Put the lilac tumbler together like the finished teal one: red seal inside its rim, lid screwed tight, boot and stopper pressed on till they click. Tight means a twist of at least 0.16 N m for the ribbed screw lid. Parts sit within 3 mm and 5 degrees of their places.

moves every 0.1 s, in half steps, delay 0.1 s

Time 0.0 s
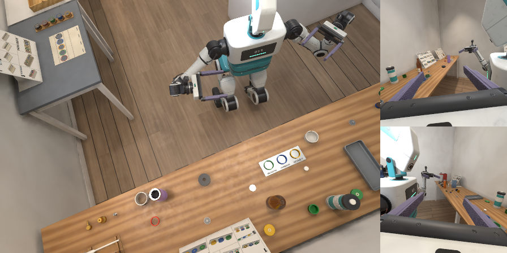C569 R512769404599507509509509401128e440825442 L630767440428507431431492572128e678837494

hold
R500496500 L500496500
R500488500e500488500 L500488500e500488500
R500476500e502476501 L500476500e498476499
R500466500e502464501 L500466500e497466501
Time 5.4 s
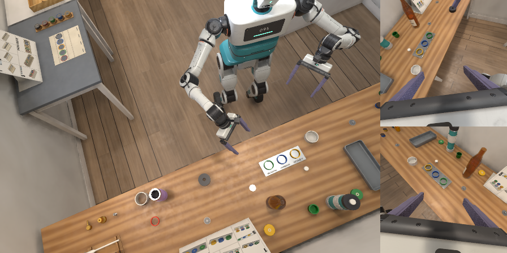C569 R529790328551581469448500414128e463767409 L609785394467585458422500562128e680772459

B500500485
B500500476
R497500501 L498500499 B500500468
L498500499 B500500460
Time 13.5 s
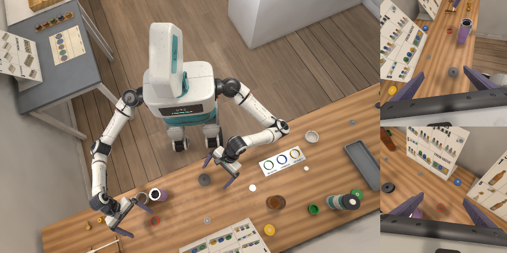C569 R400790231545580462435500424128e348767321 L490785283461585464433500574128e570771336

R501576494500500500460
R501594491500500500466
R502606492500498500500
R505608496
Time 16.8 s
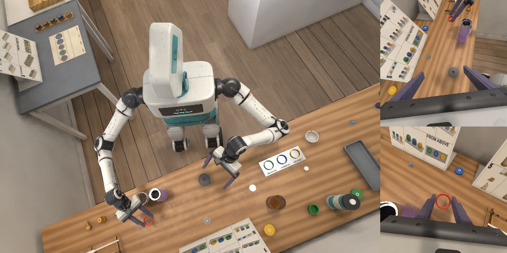C569 R400814233540580455425500433050e345779330 L490785283461585464433500574128e570771336

R518410555500518500500
R524422568503518499500
R527436579503520499500
R528454589503520499500
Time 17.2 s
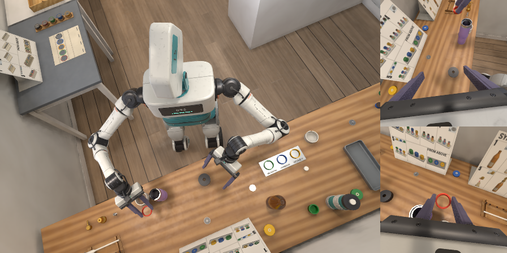C569 R404795246532580450416500446050e340773333 L490785283461585464433500574128e570771336

R527482595501518498500
R524506589500516500500
R516526559502512501500
R507538527504506500500
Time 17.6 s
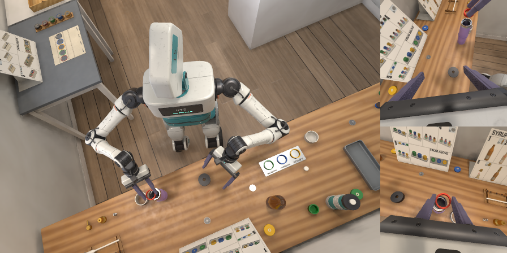C569 R409792265525580445409499458050e336772337 L490785284461585464433500574128e570771336

R502528508503502499500
hold
hold
hold
R504508493
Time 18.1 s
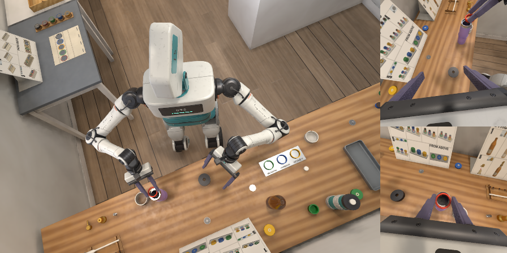C569 R410796267524580446409500459050e335774339 L490785283461585464433500574128e570771336

R508514486501500498500
R507516488
R502514492
R502512497
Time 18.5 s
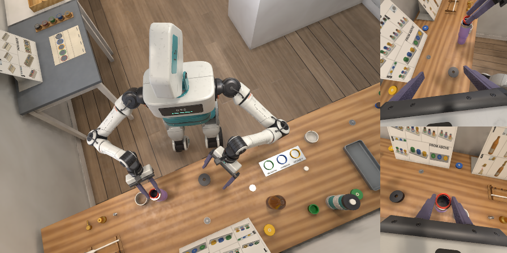C569 R411799265525581446409501459050e337776338 L490785283461585464433500574128e570771336

R501510498
R500510500
R499510502
R500508500
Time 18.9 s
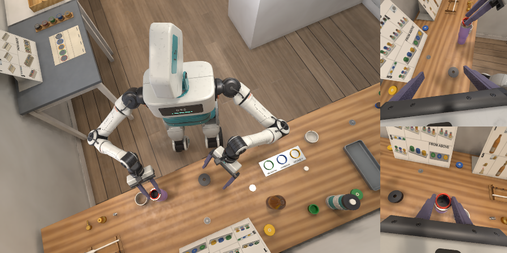C569 R411801265525580446409501459050e337776339 L490785283461585464433500574128e570771336

hold
R500502500
hold
R500502500502500501518
hold
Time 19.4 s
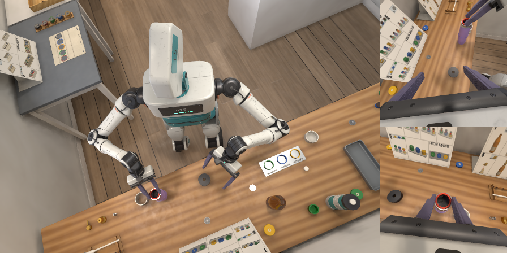C569 R411802265524580446409500459050e337776339 L490785283461585464433500574128e570771336

hold
hold
hold
hold
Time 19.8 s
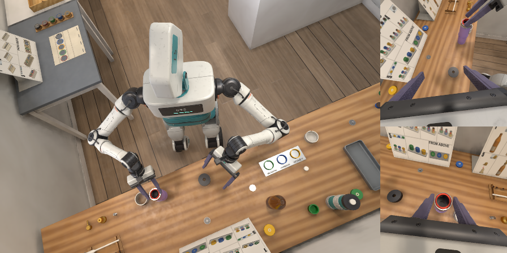C569 R411802265524581446409500459068e337776339 L490785283461585464433500574128e570771336

R500496500
R500478500
R494458499500500500538
R467450492500506500500
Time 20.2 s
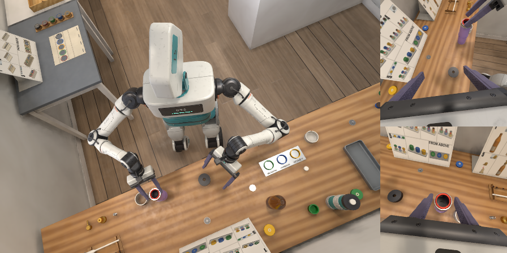C569 R411799265524581446409500459079e337775338 L490785283461585464433500574128e570771336

R436458487503510499500
R411482481503512499500
R400510480502514501500
R406540481503514502500
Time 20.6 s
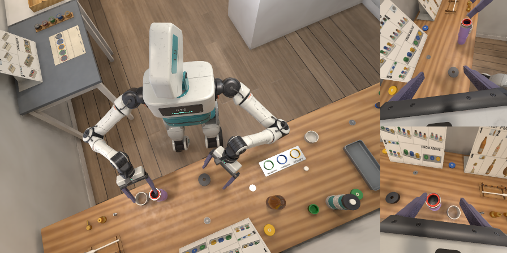C569 R399792262521581446406501465106e332770342 L490785283461585464433500574128e570771336

R421562483503514502500
R451582489503514502500
R479598497503514502500
R497602501501514503500
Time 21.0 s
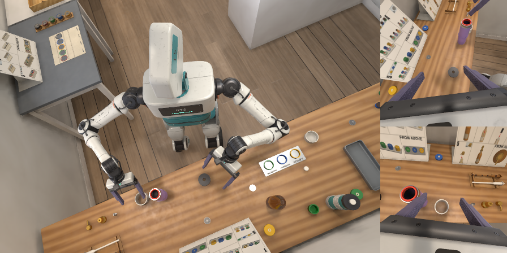C569 R382805259515583446403501475106e326769352 L490785283461585464433500574128e570771336

R504596505501512503500
R504574505
R502548501500502500500
R500524500
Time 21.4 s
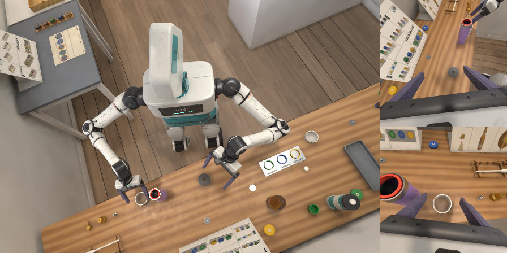C569 R382825260509584446401500483106e328775354 L490785283461585464433500574128e570771336

hold
R500500500
hold
R500502500
R500518500
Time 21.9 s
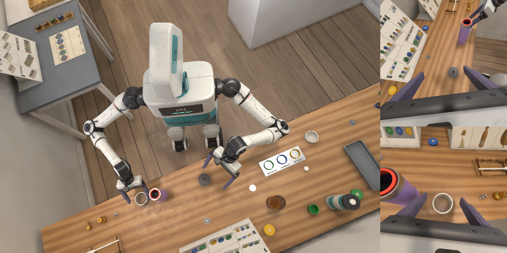C569 R382828260509584446401500483106e329776354 L490785283461585464433500574128e570771336

R500536500
R501550498
R500556500500500500491
R500550500
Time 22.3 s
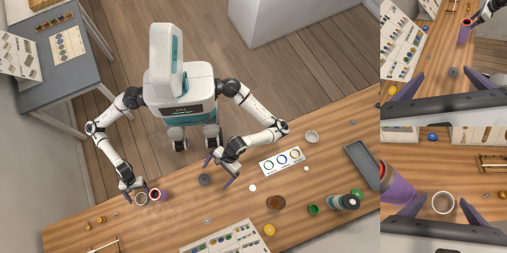C569 R382836260509584447401500483106e330779355 L490785283461585464433500574128e570771336

R500538500
R500520500
hold
hold
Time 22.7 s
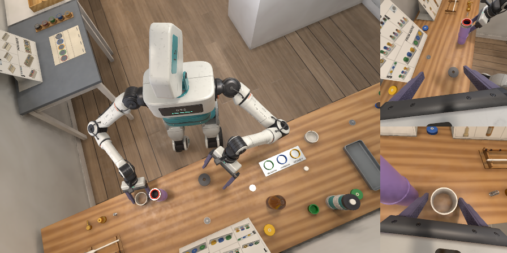C569 R382843259509584446401500483097e331782356 L490785283461585464433500574128e570771336

R500498500500500500460
R500500500500500500460
R501500498500500500460
R500502500500500500490
